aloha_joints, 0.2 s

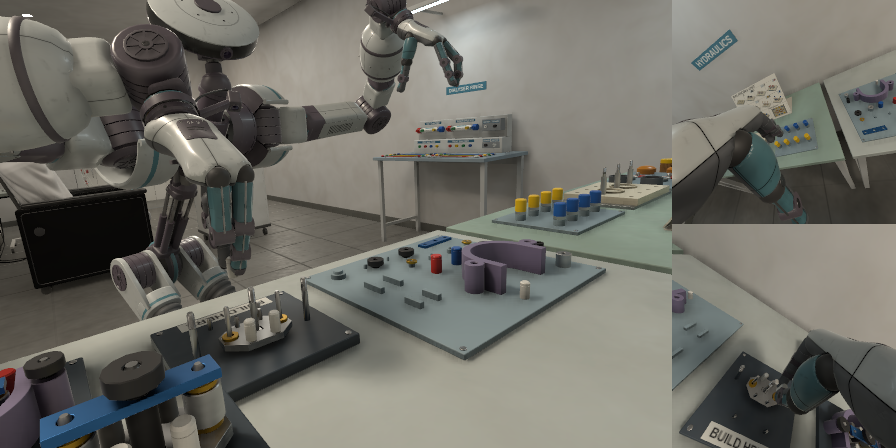R joints 148 84 -106 136 -119 83 -105, 586 -380 110, 2 0 -100, 93 -36 1, 0, tips 21 45 153, 24 72 155, 9 55 79. L joints 123 79 -43 126 90 -102 44, 538 379 348, 0 0 -100, -100 0 0, 119, tips 22 14 152, 30 -130 154, 6 -130 154. Torso joints 334. Camera 941 -677 241, -55 80 -23, 83 55 -7
[2.142, 1.371, -0.753, 2.190, 1.566, -1.776, 0.768, 1.00, 0.022, 0.014, 0.152, 0.030, -0.130, 0.154, 0.006, -0.130, 0.154, 2.577, 1.469, -1.846, 2.381, -2.070, 1.444, -1.841, 0.00, 0.021, 0.045, 0.153, 0.024, 0.072, 0.155, 0.009, 0.055, 0.079, 0.334]

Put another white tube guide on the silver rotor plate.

[2.143, 1.371, -0.753, 2.191, 1.565, -1.777, 0.767, 1.00, 0.022, 0.014, 0.152, 0.030, -0.130, 0.154, 0.006, -0.130, 0.154, 2.557, 1.479, -1.853, 2.385, -2.089, 1.434, -1.839, 0.00, 0.023, 0.054, 0.150, 0.026, 0.062, 0.152, 0.009, 0.055, 0.080, 0.334]
